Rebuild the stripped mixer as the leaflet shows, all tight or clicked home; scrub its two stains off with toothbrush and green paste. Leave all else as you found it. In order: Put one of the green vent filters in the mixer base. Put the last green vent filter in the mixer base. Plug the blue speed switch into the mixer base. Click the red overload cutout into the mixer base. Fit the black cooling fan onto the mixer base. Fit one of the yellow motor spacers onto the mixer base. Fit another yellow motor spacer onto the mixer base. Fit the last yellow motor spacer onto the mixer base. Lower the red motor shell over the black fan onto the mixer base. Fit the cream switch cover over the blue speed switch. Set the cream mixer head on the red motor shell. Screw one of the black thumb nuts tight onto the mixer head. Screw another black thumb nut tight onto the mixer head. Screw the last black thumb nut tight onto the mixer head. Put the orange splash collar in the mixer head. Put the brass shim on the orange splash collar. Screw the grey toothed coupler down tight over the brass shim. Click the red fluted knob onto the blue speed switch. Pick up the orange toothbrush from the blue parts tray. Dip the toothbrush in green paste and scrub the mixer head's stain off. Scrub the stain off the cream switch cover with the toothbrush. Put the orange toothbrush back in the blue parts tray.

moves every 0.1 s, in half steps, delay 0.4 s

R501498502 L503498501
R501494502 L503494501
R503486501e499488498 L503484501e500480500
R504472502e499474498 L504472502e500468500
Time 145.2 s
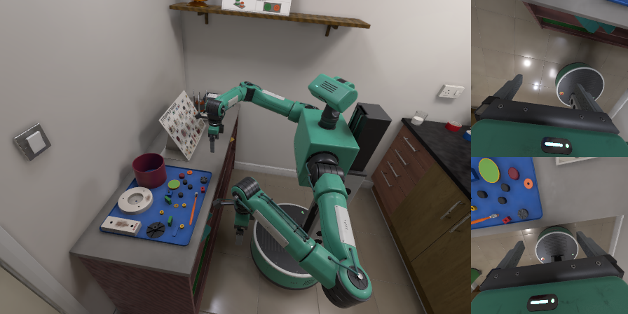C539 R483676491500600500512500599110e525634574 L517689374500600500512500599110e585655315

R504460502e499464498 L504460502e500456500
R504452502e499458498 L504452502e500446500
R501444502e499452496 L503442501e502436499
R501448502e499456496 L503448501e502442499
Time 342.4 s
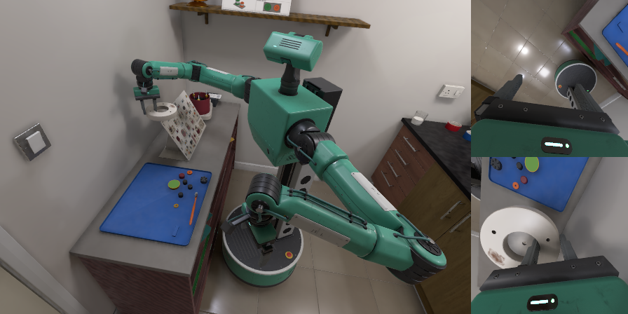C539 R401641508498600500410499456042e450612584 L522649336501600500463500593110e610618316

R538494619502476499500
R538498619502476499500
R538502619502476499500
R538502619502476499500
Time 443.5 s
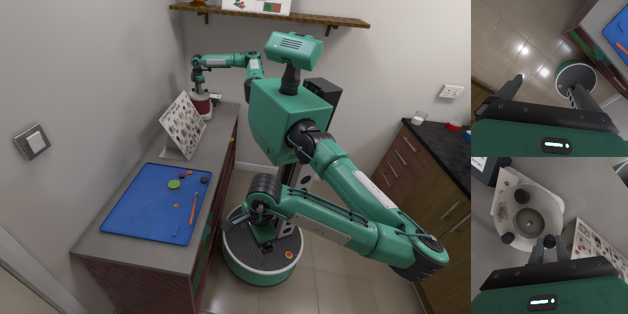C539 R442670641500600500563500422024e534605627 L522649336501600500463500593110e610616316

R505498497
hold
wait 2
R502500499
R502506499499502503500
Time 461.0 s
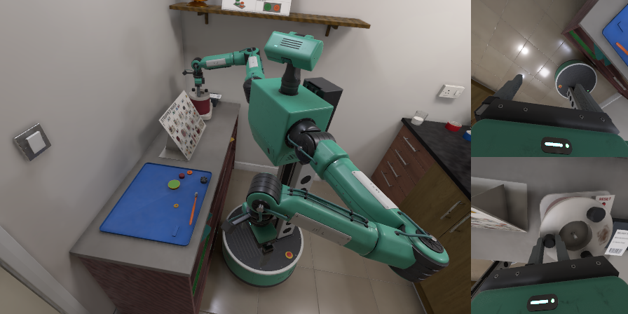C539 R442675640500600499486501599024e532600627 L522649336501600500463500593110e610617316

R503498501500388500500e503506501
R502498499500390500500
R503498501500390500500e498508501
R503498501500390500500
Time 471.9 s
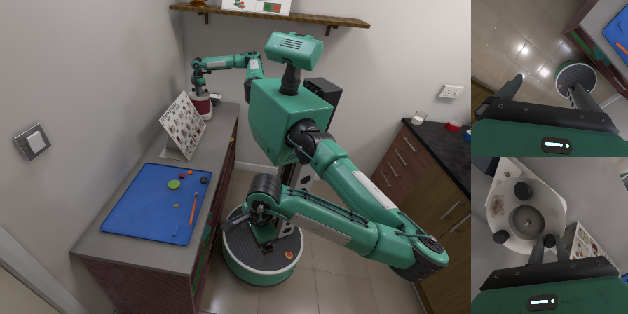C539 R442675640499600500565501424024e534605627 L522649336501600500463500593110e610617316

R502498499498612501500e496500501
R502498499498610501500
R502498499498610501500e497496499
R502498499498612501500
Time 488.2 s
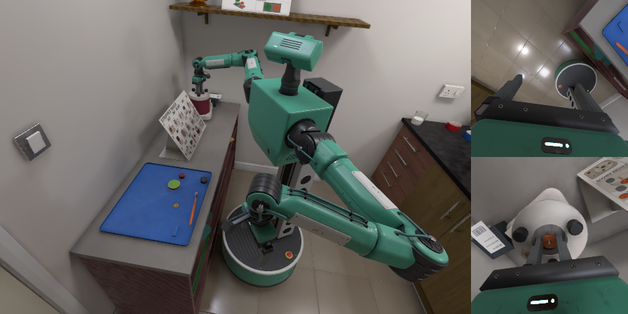C539 R442678654499600500454500411029e530603627 L522649336501600500463500593110e610617316

R502508499
R503506501
hold
hold
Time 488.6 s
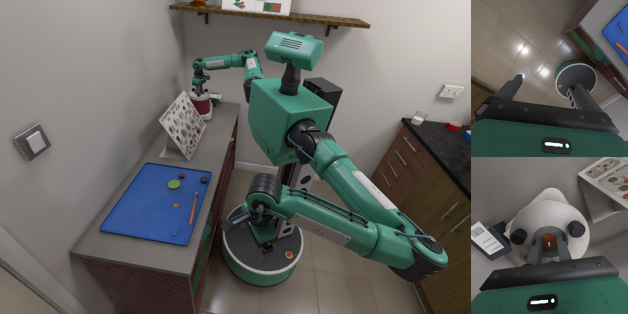C539 R442680654500600500454500411029e529604627 L522649336501600500463500593110e610617316

hold
R501500502
hold
hold
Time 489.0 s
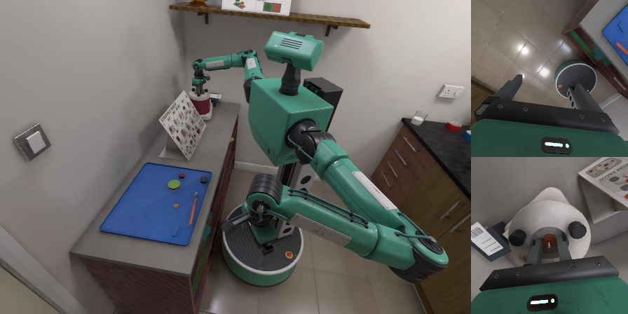C539 R442681654499600500454500411029e529604627 L522649336501600500463500593110e610617316

hold
R503498501
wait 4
R502498499500500500510
hold
hold
hold
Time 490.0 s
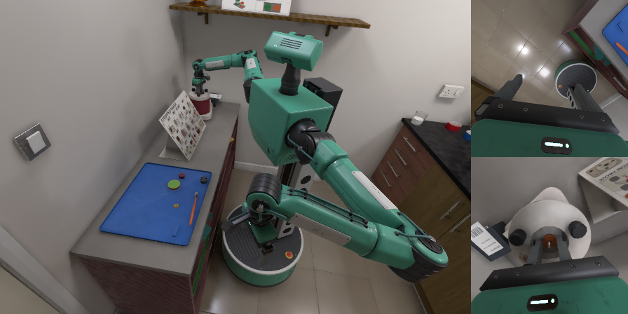C539 R442681654499600500454500411029e529604627 L522649336501600500463500593110e610617316

R503484501
R504456499
R505438497501498502500
R504436492
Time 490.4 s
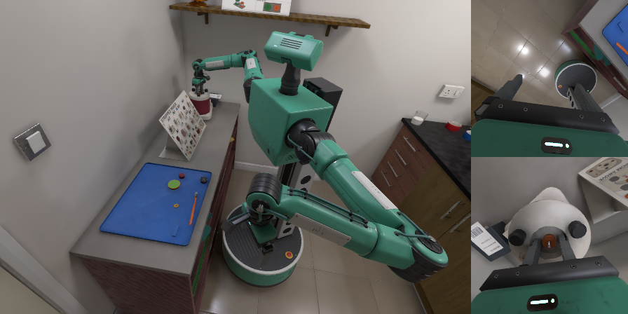C539 R442681654500600500454500411039e529604627 L522649336501600500463500593110e610617316

R502446474500494500500
R501460446500488500500e514498500
R500474412500480500500e517502500
R502482387500474500500e514498500
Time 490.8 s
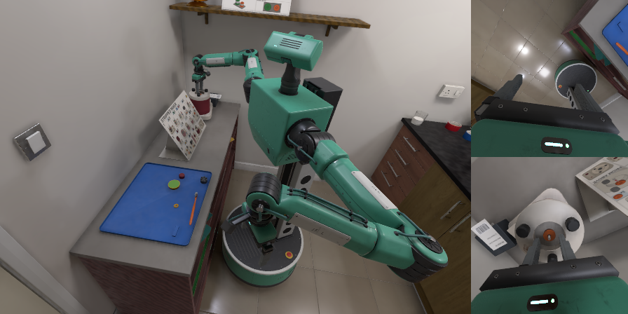C539 R442672654499600500455500411039e531602627 L522649336501600500463500593110e610617316

R503490374500470500500e509492499
R502498370499468498500e500498500
R502502370499468498500e488504501
R501504371500468500500e478504500
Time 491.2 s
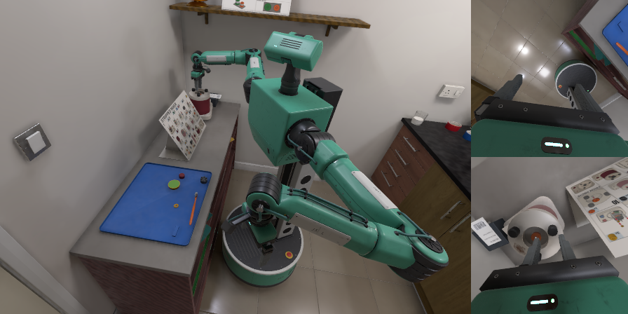C539 R442664640499600501465500406039e534601627 L522649336501600500463500593110e610617316

R502506370499470498500e470506502
R502508370497470499500e457512501
R501510371497468499500e447518500
R501512371500468500500
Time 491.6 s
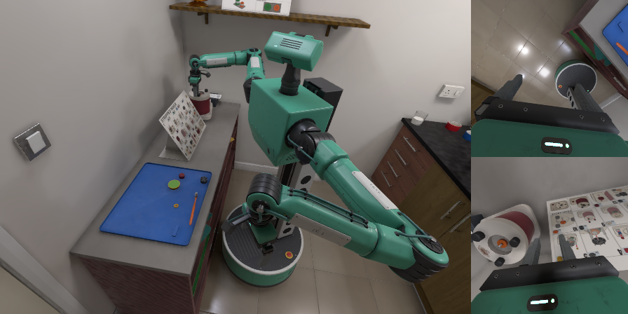C539 R442664611499600501488501401039e534600627 L522649336501600500463500593110e610617316

R501514371500470500500
R501514371499470498500
R502514372497470499500
R502516372498468501500
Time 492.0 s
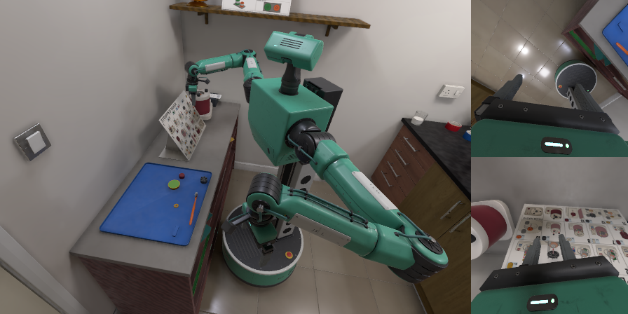C539 R442666583499600501512501401039e526603627 L522649336501600500463500593110e610617316

R500518374500468500500
R500520374499470498500
R500520374497470499500
R500522374498470501500e384544430
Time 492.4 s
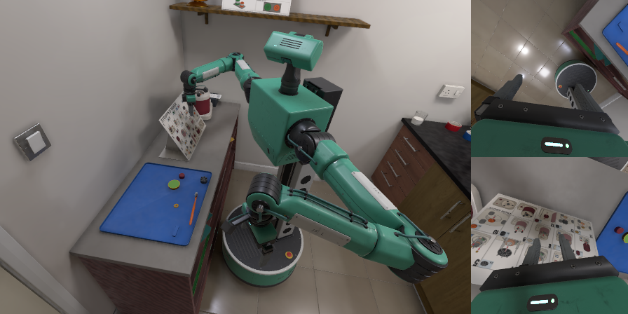C539 R441669555499600501534501406039e507608624 L522649336501600500463500593110e610617316

R501522375500470500500e385544414
R501522375500470500500e391546402
R503526374499470498500e401544396
R500528376498470501500e412540390
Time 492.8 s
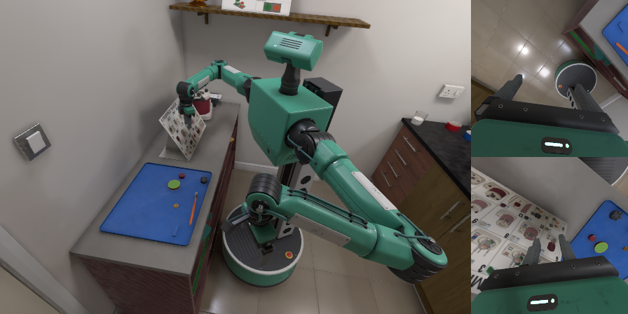C539 R441674526500600500555500417039e482618614 L522649336501600500463500593110e610617316

R500528376498470501500e422538384
R501530375498470501500e433538381
R500532376498470501500e443532379
R501536378499470498500
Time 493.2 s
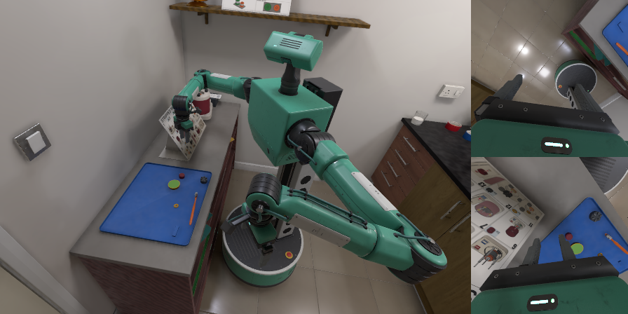C539 R441679499500600501573501431039e458627593 L522649336501600500463500593110e610618316

R500540381499472498500
R502544382498472501500
R500548384498472501500
R499554386498472501500
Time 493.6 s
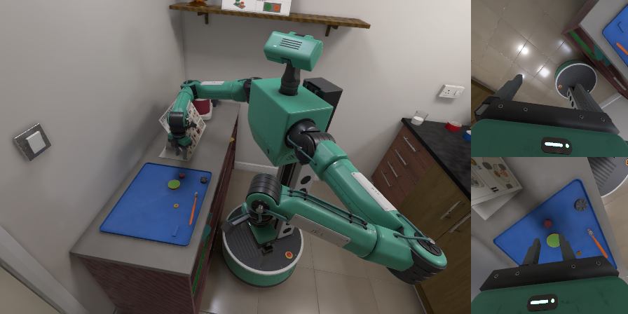C539 R441687471500600501586501450039e443635567 L522649336501600500463500593110e610618316

R500564393497474499500
R499574406497476499500
R500576430498482501500
R499568460498490501500
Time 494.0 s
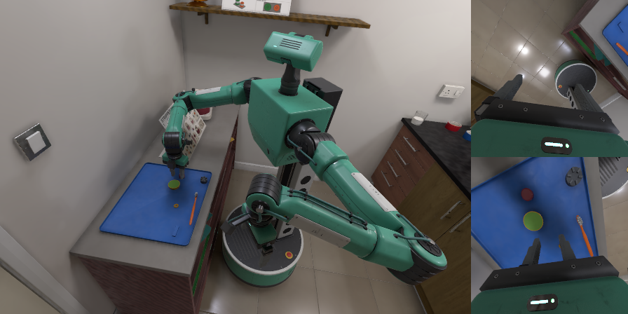C539 R441697445500600501595500469039e437641541 L522649336501600500463500593110e610618316

R499548484
R499522498498498501500
hold
hold
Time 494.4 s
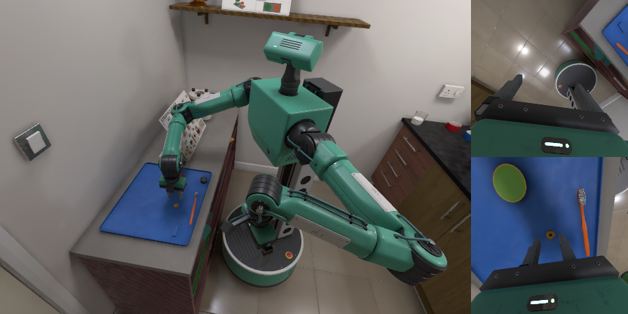C539 R441711427500600501599500484039e438648520 L522649336501600500463500593110e610618316

hold
hold
R499498503
R499498506
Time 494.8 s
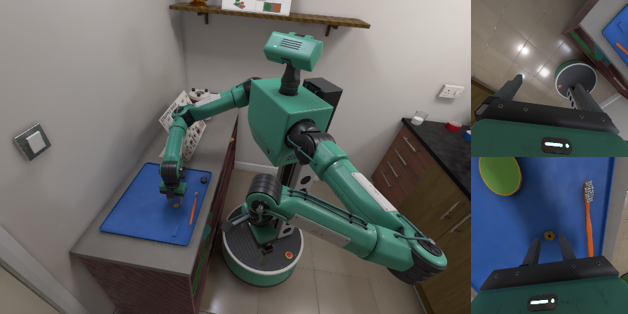C539 R441717424500600501599500486039e440651517 L522649336500600500463500593110e610618316

hold
R501498504
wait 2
R501520502499502498496
R503538501
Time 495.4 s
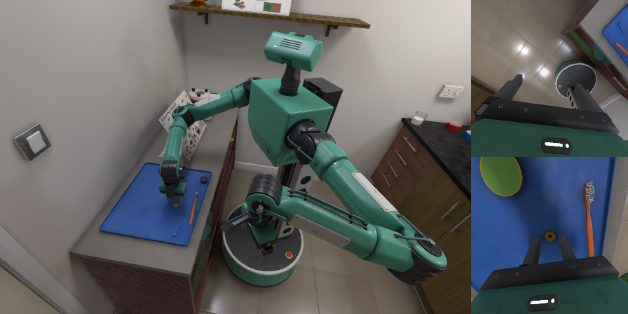C539 R440717425500600501599500486039e440651517 L522649336501600500463500593110e610618316

R504528502
R501508502
hold
hold
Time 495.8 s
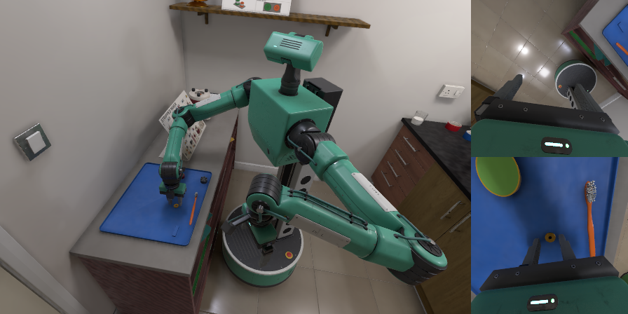C539 R441720425500600500599500485035e440652517 L522649336500600500463500593110e610618316

hold
hold
R501498502
hold
hold
R501498502500500500465
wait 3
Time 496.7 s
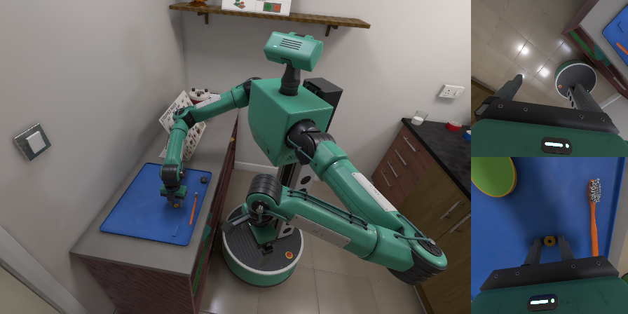C539 R441723425500600500599500485035e441654517 L522649336501600500463500593110e610618316

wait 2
R501470509498502501500
R500442522498506501500
R500424549500512500500
R501420575502516499500
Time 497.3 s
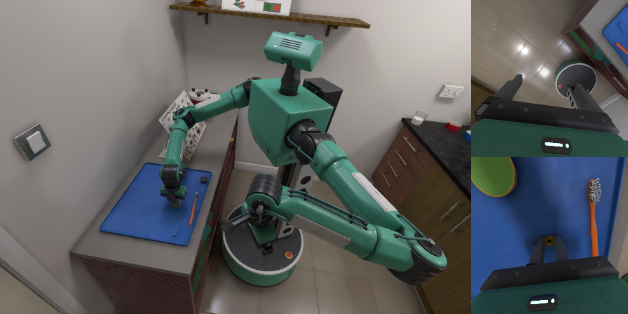C539 R441723425500600501599500485021e441654517 L522649336501600500463500593110e610618316

R501422594500522500500
R502432605500524500500
R502440613502526499500
R502446615502528499500
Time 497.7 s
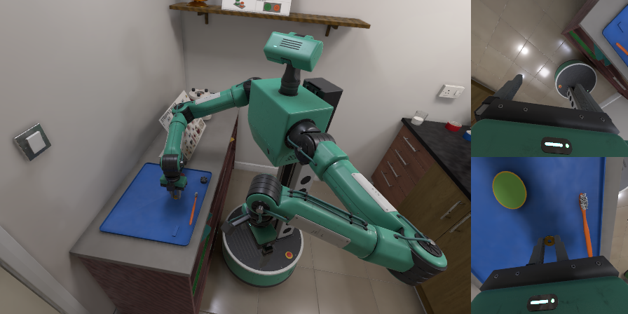C539 R441710432500600500598500479021e439649523 L522649336500600500463500593110e610618316

R501454618502528499500
R501458621502528499500
R502460623502528499500
R502462623500530500500
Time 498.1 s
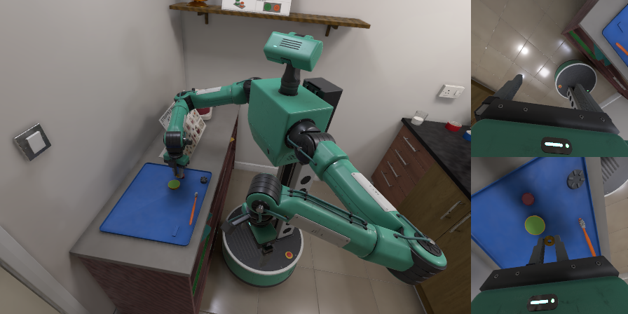C539 R441696454500600500592500461021e438643545 L522649336500600500463500593110e610618316

R502466623500530500500e558460616
R502468623502528499500e565456608
R502470623502528499500
R503472621500530500500
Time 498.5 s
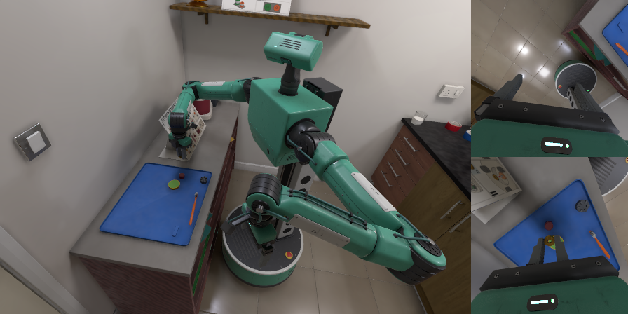C539 R441687480500600500582500443021e444637570 L522649336500600500463500593110e610618316

R503474621500530500500
R502474623500530500500
R502474623502530499500
R501476621502528499500
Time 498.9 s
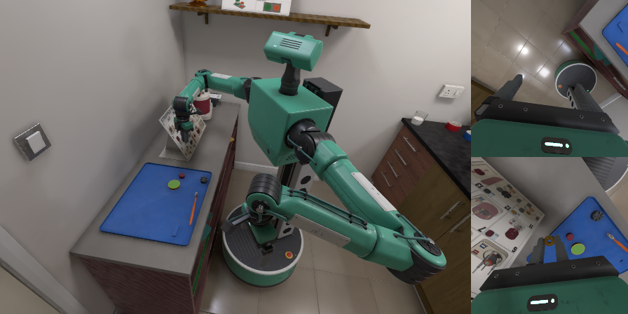C539 R441680506500600500567500426021e459628595 L522649336500600500463500593110e609618316

R501478621500528500500
R502480623500530500500
R503480621501530502500e603464533
R501480621503530501500
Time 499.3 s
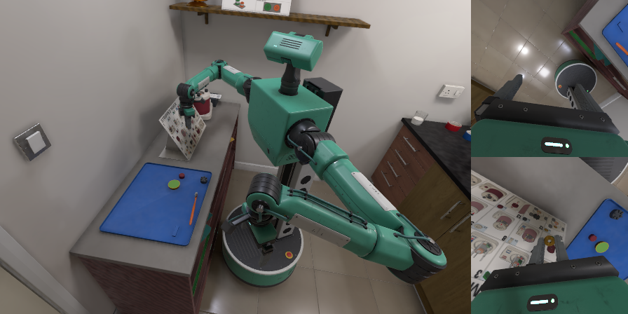C539 R441675533500600499549500413021e482618614 L522649336501600500463500593110e609618316

R501482621502530499500
R502484623500528500500
R503486624500528500500e573482508
R503486621500530500500
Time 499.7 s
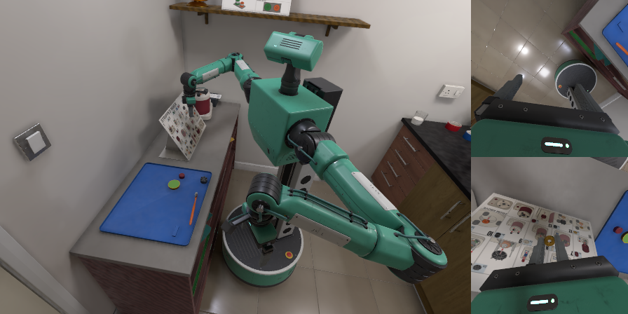C539 R441671560499600499528500404021e506608624 L522649336501600500463500593110e610618316

R502486623501530502500
R502488623503530501500
R501490621502530499500e526492499
R501492621500530500500e519498499
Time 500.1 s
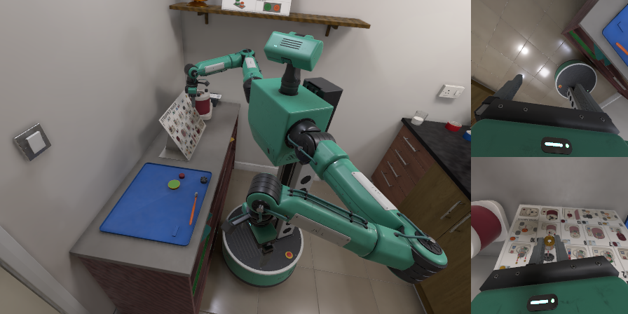C539 R442667587500600499506499400021e524602627 L522649336500600500463500593110e610618316

R502494623501530502500e514500500
R503496624503530501500e503502501
R502500623503530501500e493500500
R501504618500528500500e486502500
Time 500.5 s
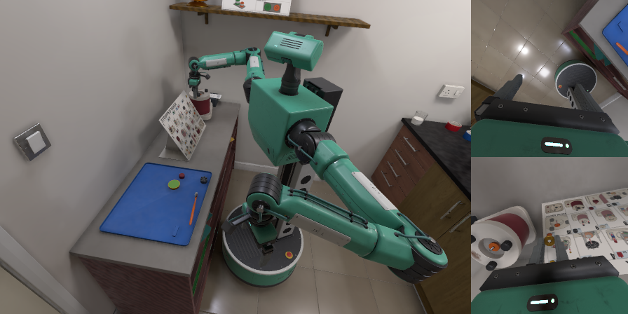C539 R441665613500600499483499401021e533599627 L522649336501600500463500593110e610617316

R500512599500524500500e481508501
R499520576503518501500e481510501
R501530543503510501500
R501536516
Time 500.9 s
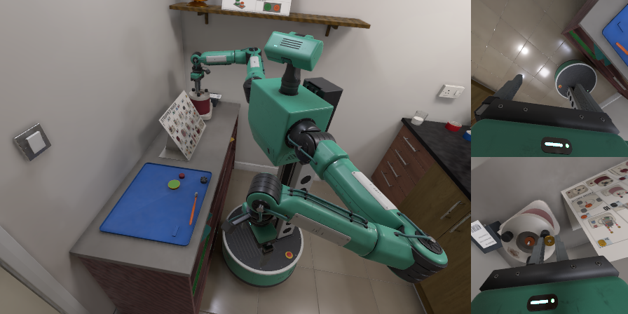C539 R442665640500600499461499408021e534599627 L522649336501600500463500593110e610617316

R501524502
R502506499
hold
hold
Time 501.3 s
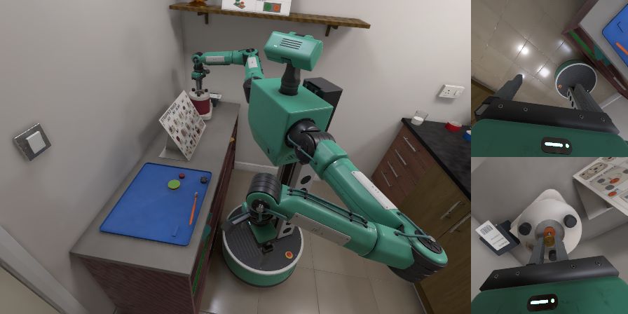C539 R442671654500600499451499413021e530601627 L522649336501600500463500593110e610617316

hold
hold
R502498496
R504498495
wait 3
